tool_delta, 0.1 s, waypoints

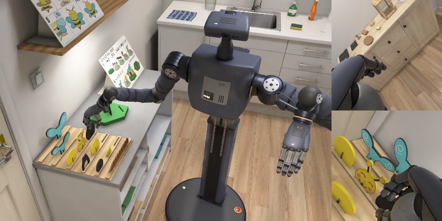R -367 1086 1305, 0 100 0, -100 -1 -9, 21, tips 15 29 124, 21 65 125, 4 65 126, -12 66 122, -28 68 110. L 411 766 761, 0 100 0, 46 0 89, 96, tips 15 12 123, 21 -106 124, 4 -106 125, -13 -107 122, -28 -104 102. Base. Camera 1223, 1 60 80, 100 -2 0

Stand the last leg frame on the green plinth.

R574517503500500518499i500499500m500500500r500499500l500499500 L500500500 B500500500
